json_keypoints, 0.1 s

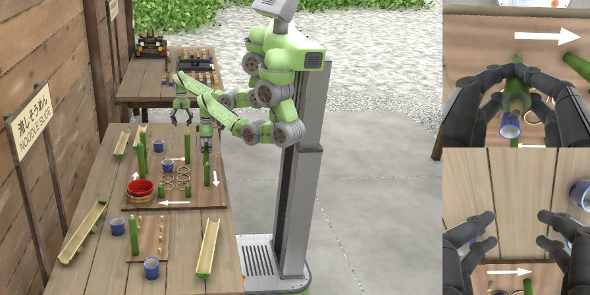R 440 -451 131, 0 0 -100, -100 0 0, 51, tips 19 -33 147, 18 34 146, -18 34 146, -18 -34 147. L 322 -99 141, 0 0 -100, 0 100 0, 0, tips 20 3 145, 18 -6 145, -18 -4 145, -18 5 145. Base. Camera 422 1646 1086, -9 -88 -47, -100 8 3
{"right": {"points": [440.2, -451.1, 251.1, 475.9, -451.3, 131.1, 404.7, -450.9, 131.1], "thumb": [18.7, -33.4, 146.6], "index": [18.4, 33.8, 146.2], "middle": [-18.4, 33.9, 146.3], "ring": [-18.4, -33.9, 146.5]}, "left": {"points": [322.6, -99.2, 260.8, 322.2, -89.3, 140.8, 322.2, -109.3, 140.9], "thumb": [19.6, 3.2, 144.9], "index": [18.4, -6.1, 145.5], "middle": [-18.4, -4.4, 144.8], "ring": [-18.4, 5.2, 145.1]}, "base": [0.0, 0.0, 0.000]}

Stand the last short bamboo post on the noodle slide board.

{"right": {"points": [440.1, -450.9, 251.2, 475.9, -451.2, 131.2, 404.5, -450.8, 131.1], "index": [18.4, 34.5, 146.3], "middle": [-18.4, 33.6, 146.3], "ring": [-18.4, -34.2, 146.6]}, "left": {"points": [322.7, -99.4, 256.3, 322.3, -89.6, 136.3, 322.3, -109.6, 136.3], "thumb": [18.9, -23.3, 126.6], "index": [18.4, 32.6, 115.9], "middle": [-18.4, 32.7, 116.5], "ring": [-18.4, -33.1, 115.8]}, "base": [-0.2, -0.1, 0.000]}
